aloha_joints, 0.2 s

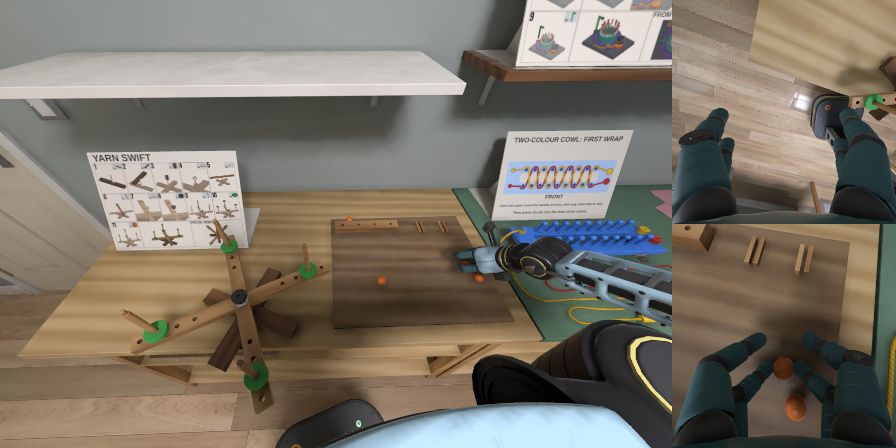R joints 85 117 -117 118 -115 27 -72, 361 -511 41, 57 -5 -82, -8 -100 0, 35, tips 19 -26 131, 19 26 131, -19 17 133, -19 -19 134. L joints 111 80 -92 82 -89 109 -87, 431 516 282, 0 0 -100, 0 -100 0, 112, tips 19 66 131, 19 -66 131, -19 -66 131, -19 66 131. Torso joints 691. Base. Head -19 46. Camera 128 -27 591, 65 -23 -73, -33 -94 0
[1.935, 1.396, -1.607, 1.439, -1.550, 1.900, -1.525, 1.00, 0.019, 0.066, 0.131, 0.019, -0.066, 0.131, -0.019, -0.066, 0.131, -0.019, 0.066, 0.131, 1.477, 2.034, -2.041, 2.055, -2.009, 0.464, -1.263, 0.32, 0.019, -0.026, 0.131, 0.019, 0.026, 0.131, -0.019, 0.017, 0.133, -0.019, -0.019, 0.134, 0.691, 0.000, 0.000, 0.000, -0.338, 0.811]

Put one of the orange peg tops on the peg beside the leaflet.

[1.935, 1.398, -1.607, 1.440, -1.550, 1.901, -1.525, 1.00, 0.019, 0.066, 0.131, 0.019, -0.066, 0.131, -0.019, -0.066, 0.131, -0.019, 0.066, 0.131, 1.448, 2.090, -1.915, 2.114, -1.887, 0.550, -1.363, 0.32, 0.019, -0.026, 0.131, 0.019, 0.026, 0.131, -0.019, 0.009, 0.130, -0.020, -0.010, 0.131, 0.691, 0.000, 0.000, 0.000, -0.339, 0.811]
